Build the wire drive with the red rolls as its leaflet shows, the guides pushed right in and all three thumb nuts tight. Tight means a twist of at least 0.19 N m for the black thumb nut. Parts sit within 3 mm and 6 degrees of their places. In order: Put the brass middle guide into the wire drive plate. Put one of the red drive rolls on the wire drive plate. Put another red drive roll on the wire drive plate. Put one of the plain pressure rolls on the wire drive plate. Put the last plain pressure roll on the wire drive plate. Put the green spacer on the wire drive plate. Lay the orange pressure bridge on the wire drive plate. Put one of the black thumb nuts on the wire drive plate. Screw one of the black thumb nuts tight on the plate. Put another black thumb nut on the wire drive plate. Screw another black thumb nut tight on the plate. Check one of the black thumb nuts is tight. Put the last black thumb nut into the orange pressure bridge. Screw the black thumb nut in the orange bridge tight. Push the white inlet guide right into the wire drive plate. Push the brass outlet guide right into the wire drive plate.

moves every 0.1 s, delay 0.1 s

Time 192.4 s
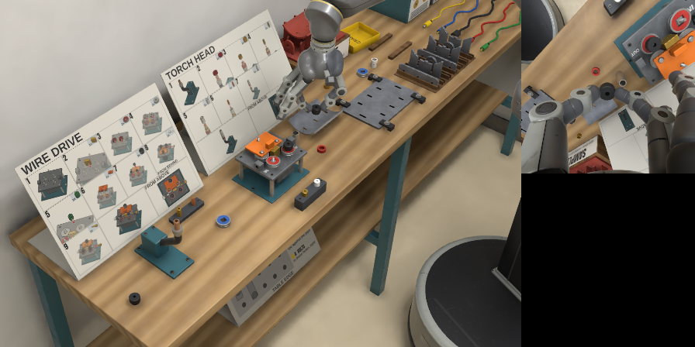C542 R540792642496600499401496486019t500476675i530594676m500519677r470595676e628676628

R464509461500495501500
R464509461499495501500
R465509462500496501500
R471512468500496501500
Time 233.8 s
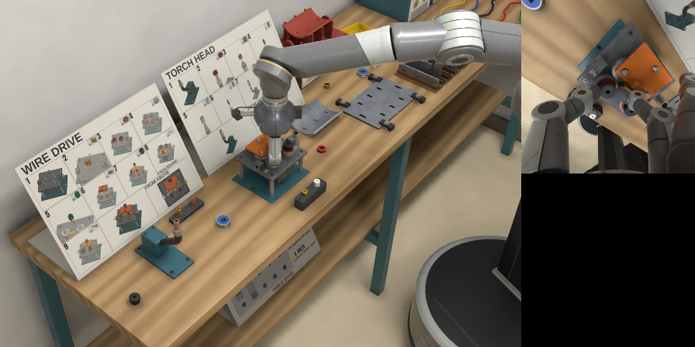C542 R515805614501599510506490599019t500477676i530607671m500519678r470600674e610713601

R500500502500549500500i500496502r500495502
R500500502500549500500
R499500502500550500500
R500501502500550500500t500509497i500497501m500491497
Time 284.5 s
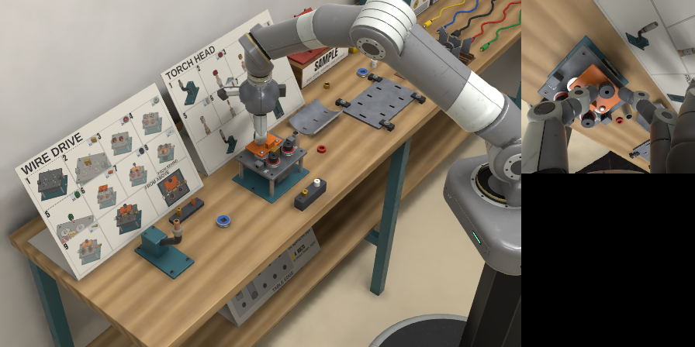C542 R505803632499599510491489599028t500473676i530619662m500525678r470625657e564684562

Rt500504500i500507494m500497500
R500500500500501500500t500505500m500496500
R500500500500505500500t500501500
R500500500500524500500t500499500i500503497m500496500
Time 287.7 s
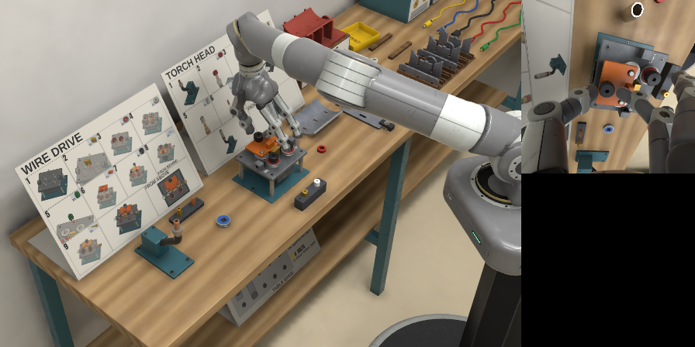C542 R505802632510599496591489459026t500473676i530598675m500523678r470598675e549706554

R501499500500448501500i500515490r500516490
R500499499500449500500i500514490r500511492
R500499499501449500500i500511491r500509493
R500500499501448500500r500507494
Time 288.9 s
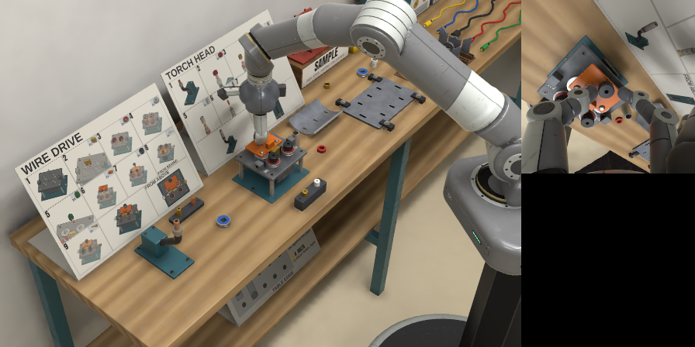C542 R505803632499599511491489599029t500472676i530624657m500525678r470625657e564684563

Rt500504500m500496500
Rt500505500m500495500
R500500500500505500500m500495500
R500500500500524500500t500499500m500495500
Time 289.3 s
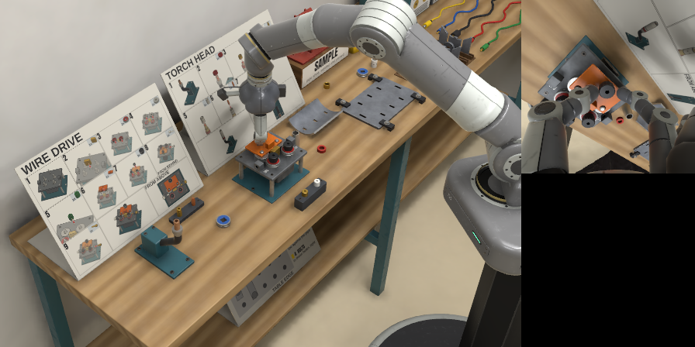C542 R505803632499599510491490599024t500475676i530625657m500522678r470625657e564684563

R499500501500543500500t500502499m500497499
R498501500500551500500t500506498i500496503m500493497r500497502
R499501500500552500500t500510497i500493506m500488495r500493506
R500500500500552500500t500511497i500492506m500487495r500493506
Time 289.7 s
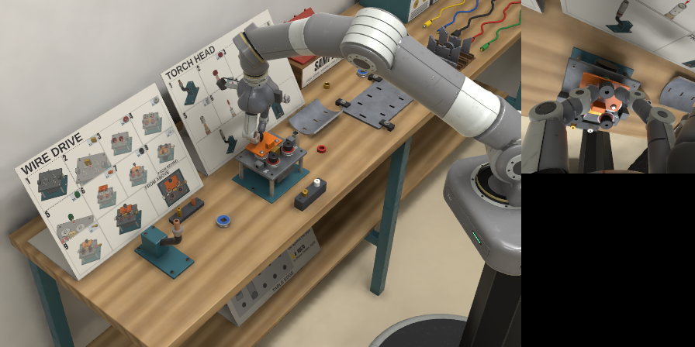C542 R505803632505599509545490589021t500475676i530624657m500519678r470624658e559690558

R500500500500551500500i500492506r500492506
R500500501500551500500i500492506r500492506
R500500501500552500500i500492505m500487495r500492506
R501501501500552500500i500492505r500492505
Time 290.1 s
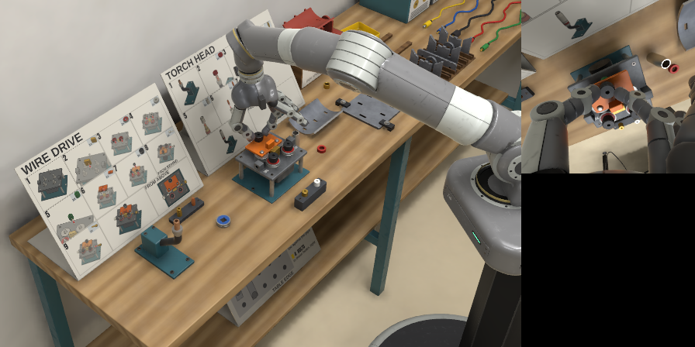C542 R505803632510599503595490529019t500477676i530614665m500519677r470615665e553699555

R501501501500551500500i500492505r500492505e490521498
R501500501500551500500i500493504r500492505
R501500501500552500500i500493504r500492505
R501501500500552500500i500493504
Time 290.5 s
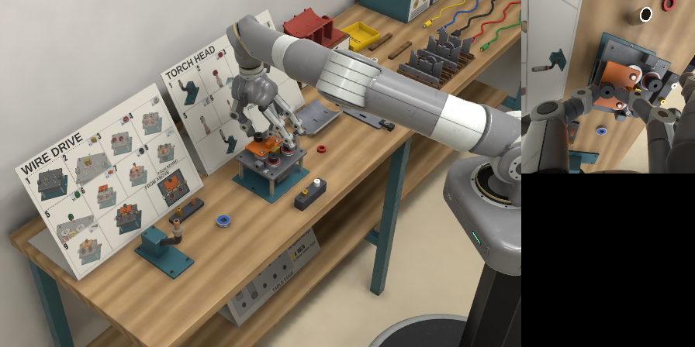C542 R505803632509599495587490452019t500477676i530605671m500519677r470605671e548708554

R501501500500551500500
R501500500500551500500i500494503r500499500
R501500500499548500500
R501501500499530500500
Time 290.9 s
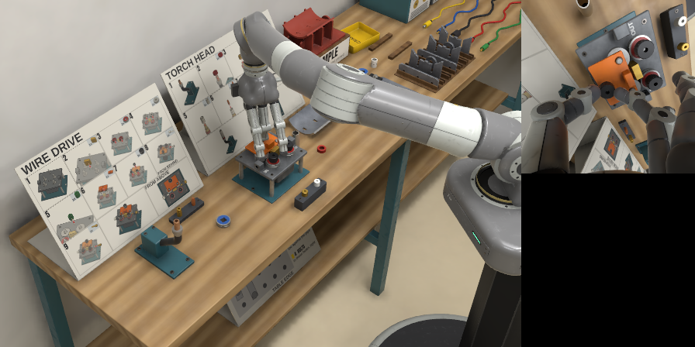C542 R505803632503600490526490404019t500477676i530598675m500519677r470599675e546715551

Ri500498501r500497501
hold
hold
R500498500500477500500t500505499m500493498
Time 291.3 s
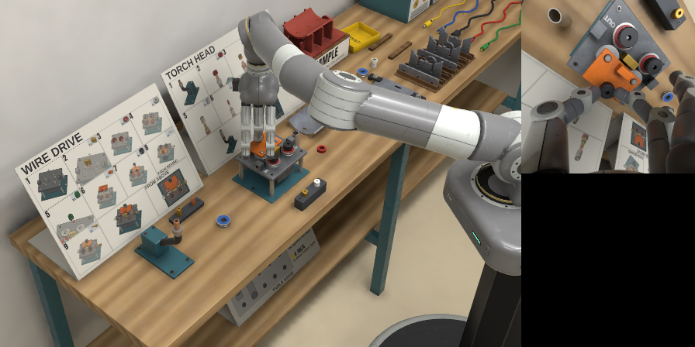C542 R505803632500599489500489401019t500477676i530595676m500519677r470597675e545717550

R500496500500455500500t500499500i500501500m500499500r500502499
R500496500500448500500t500499500m500502500
R500498499501448500500t500497500m500503500
R499499499500448500500m500504500
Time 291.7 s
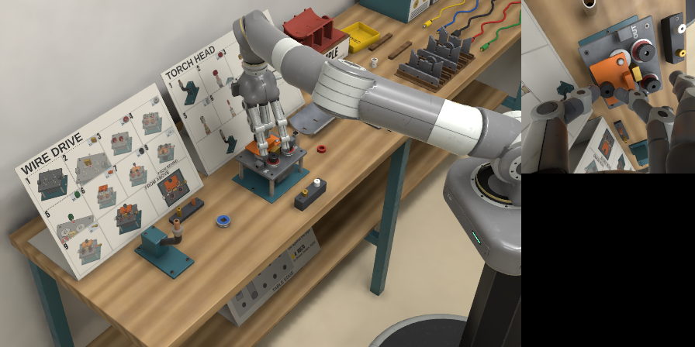C542 R505802632506599491551489415020t500476676i530595676m500519677r470598675e547711553

R499499499500448500500
R500500500500448500500t500499500e506486499
R500500499500448500500i500513493m500502500r500512493
R500499499500448500500i500517491r500519489
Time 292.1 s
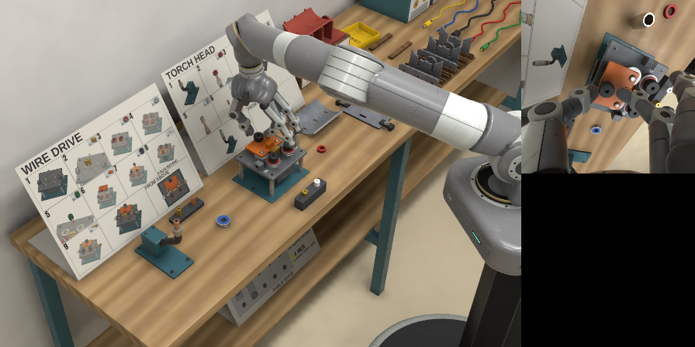C542 R505802632510599498597489478026t500473676i530596676m500522677r470598675e550705554

R500499500500449500500i500522486m500502501r500519488
R501500500500449500500r500514489
R500500499500448501500i500511492
R501500499500448501500i500507494
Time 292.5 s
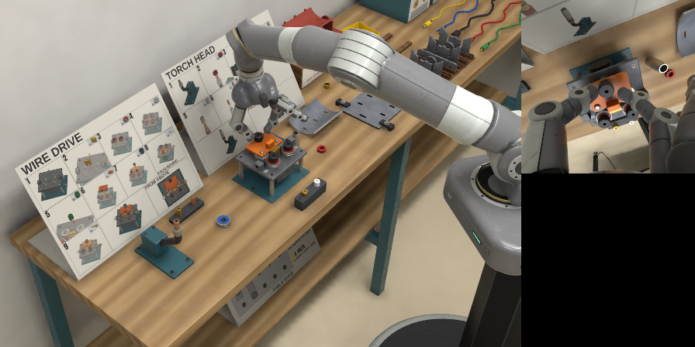C542 R505802632509599506583489555028t500473676i530617664m500525678r470618663e554696555

R501501500500448500500i500505496r500509492
R501502500500448500500i500502498
R500503500500452500500i500504496
R500501499500471500500i500503497r500504496
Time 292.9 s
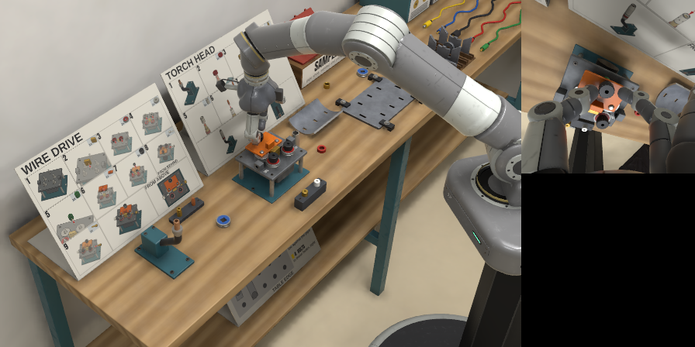C542 R505803632502599510517490598028t500473676i530622659m500525678r470622660e561687560

R501500499500491500500r500502498
Ri500504496
R500500500r500503497
Rt500505500i500503497m500495500r500502498
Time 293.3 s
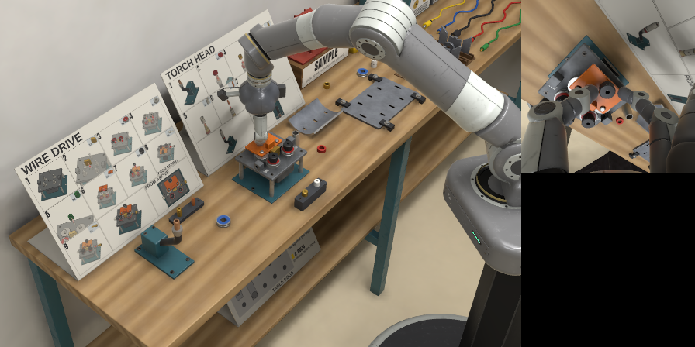C542 R505803631499599510491490599028t500473676i530622659m500525678r470623659e564684562

R500500500500501500500t500506500m500494500
R500500500500506500500m500494500
R500500501500524500500t500500499m500498500
R499500501500543500500t500504498i500503498m500494497r500502498
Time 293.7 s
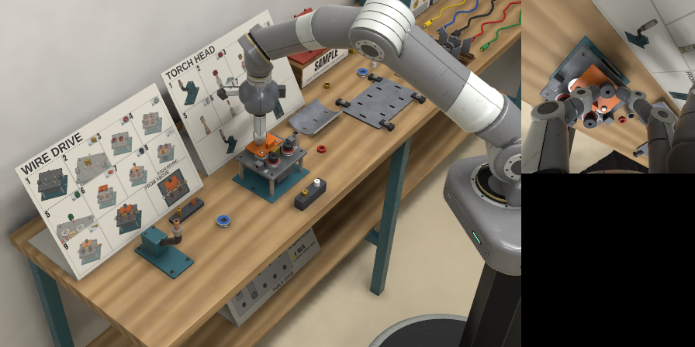C542 R505803631500599510500490599022t500476677i530621660m500521679r470622660e563684562

R498500501500551500500t500509497i500499501m500489496r500499501
R499500501501552500500t500512496i500494504m500485494r500494504
R500500501501552500500i500492506r500492506
R500500501500552500500i500492506r500492506
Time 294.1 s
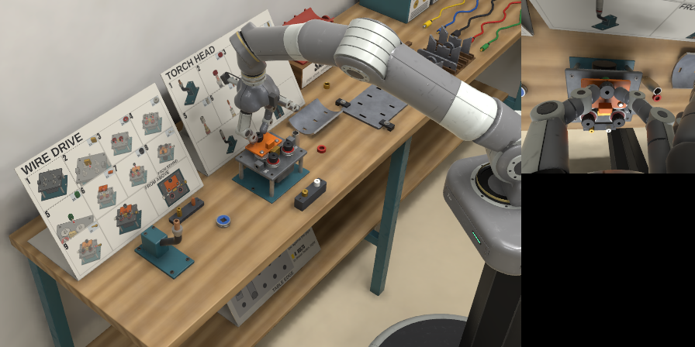C542 R505803632507599508569489572019t500476676i530618663m500519678r470617663e557692556

R500500501500552500500i500492505r500492505
R500500501500552500500i500492505r500492505
R500500501500552500500i500492505r500492505
R500500501500552500500i500492505r500492505
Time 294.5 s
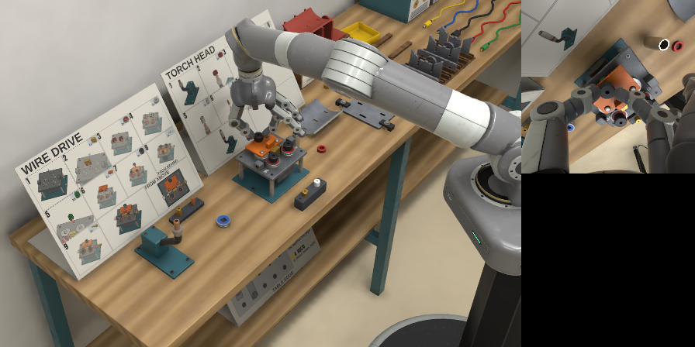C542 R505803632510599500599490500019t500477676i530609669m500519678r470608670e551702554

R501500501500552500500i500492505r500492505
R501500501500552500500i500492504
R501500501500552500500
R501500501500552500500i500495502r500499500
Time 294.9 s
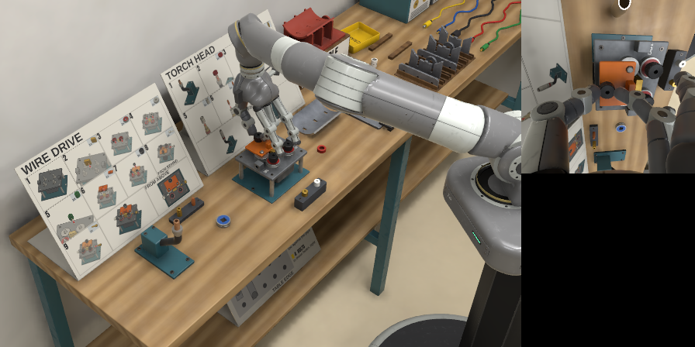C542 R505803632508599493568490428019t500477676i530599674m500519678r470599675e547710554

R501500500500552500500
R501500500500548501500
R501500500500529501500i500498501r500497501e496512494
R500500500500509500500
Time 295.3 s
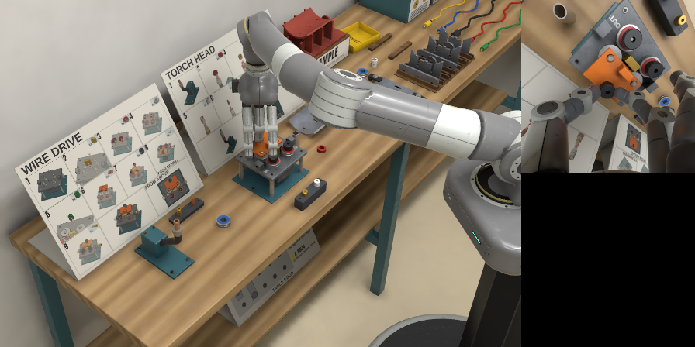C542 R505803632500599490502490401019t500477676i530596675m500519678r470599675e545716550

hold
hold
R500498500500477500500t500507497m500490496
R500496500500455500500t500503499m500496499
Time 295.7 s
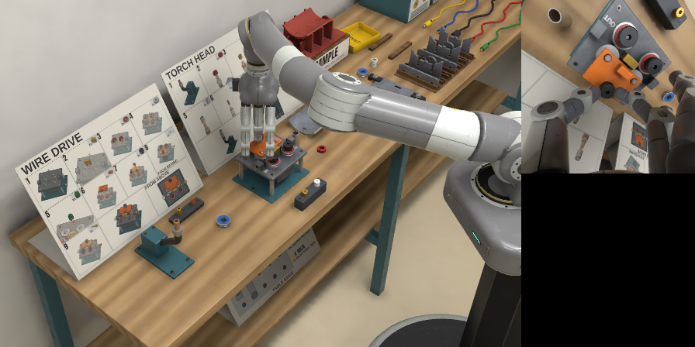C542 R505803632501599490504490401019t500477676i530595676m500519678r470596676e545718550

R500496500500448500500t500499500m500501500
R500497500500448500500t500497500m500503500
R500499499500448500500t500496500m500505500
R499500499500447500500t500496500
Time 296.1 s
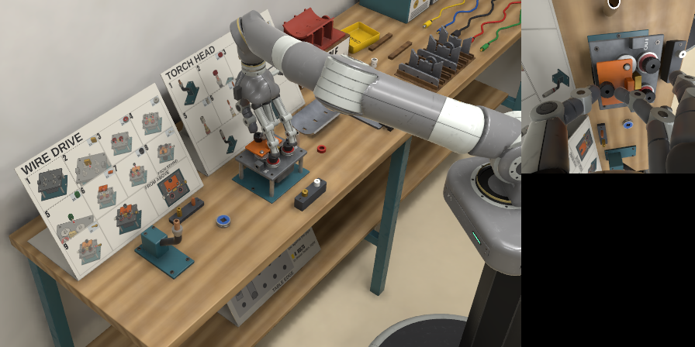C542 R505802632508599493574490433021t500476676i530595676m500520678r470596676e547710554

R500500499500448500500t500498500i500511494m500504500r500511494
R500500499500448500500i500519489r500517491
R500499500500448500500i500520488r500517490
R500499500501448500500i500518488r500516489
